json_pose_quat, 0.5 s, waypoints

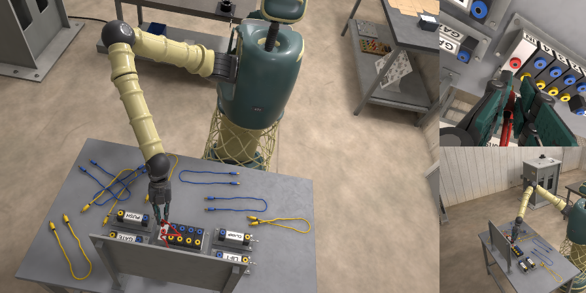R 786 -367 154, 44 12 -89, -18 98 4, 13. Base. Camera 1301 -244 1299, -61 5 -79, -6 99 11
{"arm": {"position": [0.786, -0.367, 0.154], "rotation": [0.231, -0.086, 0.968, 0.039], "gripper": 0.013}, "base": [0.000, 0.000, 0.000]}

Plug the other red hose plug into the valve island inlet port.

{"arm": {"position": [0.783, -0.366, 0.142], "rotation": [0.236, -0.087, 0.967, 0.038], "gripper": 0.007}}
